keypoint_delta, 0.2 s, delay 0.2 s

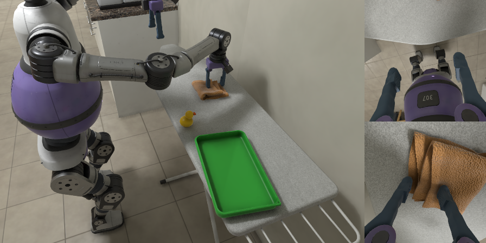R 148 655 969, 1 100 0, -97 1 -22, 50. L -105 431 1015, 0 100 0, 36 0 -93, 100. Camera 1563, 0 68 74, 100 0 0

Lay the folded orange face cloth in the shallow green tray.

R490501497469500494530499508 L500500499
